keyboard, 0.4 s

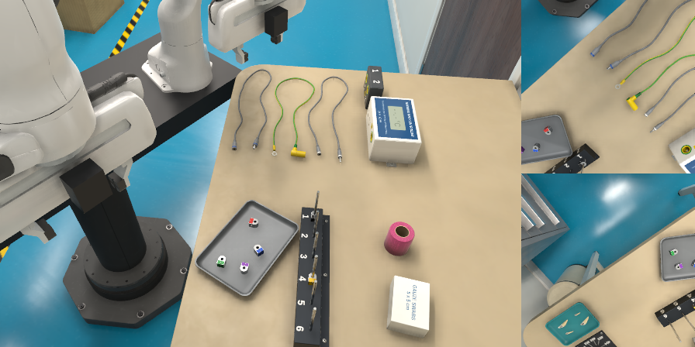R -193 380 293, 0 100 0, 67 0 74, 80. L -1 439 697, 2 100 0, 72 -1 70, 73. Camera 725, 0 75 66, 100 0 0

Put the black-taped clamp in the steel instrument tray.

L> d21 f28 s43 i3 e31 l10 x15
